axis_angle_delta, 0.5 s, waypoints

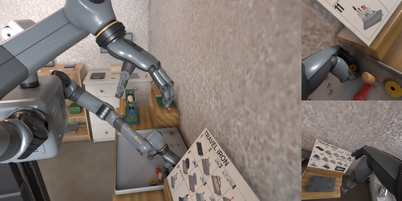R 413 -331 590, 0 0 -100, 91 -42 0, 96, tips 17 -13 122, 29 106 123, 6 107 125, -18 107 121. L 606 -89 26, 0 0 -100, -89 46 0, 32, tips 16 -22 124, 26 -70 125, 6 -71 125, -13 -41 67. Base. Camera 339 -730 775, 20 88 -44, 97 -22 1

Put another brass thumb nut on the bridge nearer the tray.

right position: 0.0 0.0 0.0; thumb: 0.0 0.0 0.0; ring: 0.0 0.0 0.0
left position: 0.0 0.0 -0.3; rotation: -0.67 -0.74 -0.08 0.1; gripper: 1.3; thumb: 0.0 -0.9 0.0; index: -0.1 0.6 0.0; middle: 0.0 0.7 0.0; ring: 0.0 0.0 -0.1
base: 0.0 0.0 0.0
